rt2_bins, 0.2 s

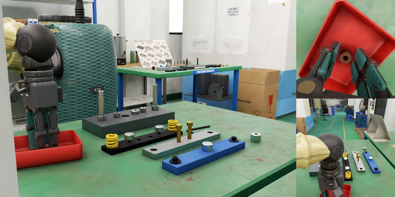R 683 -378 884, 0 0 -100, -100 -7 0, 36. Base. Camera 1378 -572 1125, -80 57 -19, 58 81 0

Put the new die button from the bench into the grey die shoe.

0 128 129 129 128 128 128 173 128 128 128
